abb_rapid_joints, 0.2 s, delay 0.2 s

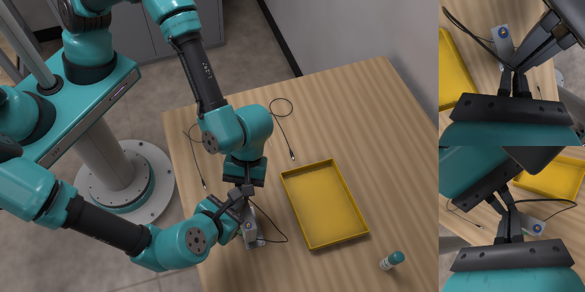R joints 1 53 84 -131 -50 58, 756 -41 147, 8 82 -57, 99 -10 0, 2. L joints -18 53 77 4 37 -52, 749 -4 131, 20 -43 -88, -91 -41 0, 7. Camera 931 -278 939, -33 38 -87, 81 58 -6
T_ROB_R: MoveAbsJ [1.3,53.2,84.3,-131.0,-49.5,58.3], vmax, fine, tool0;
T_ROB_R: g_MoveTo 2.2;
T_ROB_L: MoveAbsJ [-18.2,53.1,77.2,3.7,36.9,-52.4], vmax, fine, tool0;
T_ROB_L: g_MoveTo 7.4;

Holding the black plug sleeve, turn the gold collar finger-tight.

T_ROB_R: MoveAbsJ [1.3,53.2,84.3,-131.1,-49.4,58.5], vmax, fine, tool0;
T_ROB_R: g_MoveTo 0.3;
T_ROB_L: MoveAbsJ [-17.0,56.1,68.9,8.6,49.1,-70.5], vmax, fine, tool0;
T_ROB_L: g_MoveTo 0.3;
